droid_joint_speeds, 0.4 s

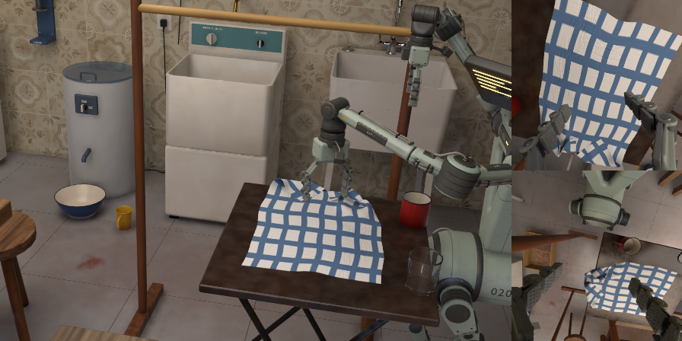R joints 138 16 -93 87 -44 102 -105, 407 20 1098, 0 0 -100, 0 100 0, 116. L joints 103 48 -88 78 96 -104 -29, 615 311 899, 0 0 -100, 87 50 0, 100. Torso joints 248. Camera 584 1843 1664, 13 -90 -42, -98 -17 6

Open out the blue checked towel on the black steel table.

[0.00, 0.00, 0.00, 0.00, 0.00, 0.00, 0.00, 0.00, -0.07, 0.05, 0.00, 0.01, -0.04, 0.06, -0.32, 0.14, 0.000]
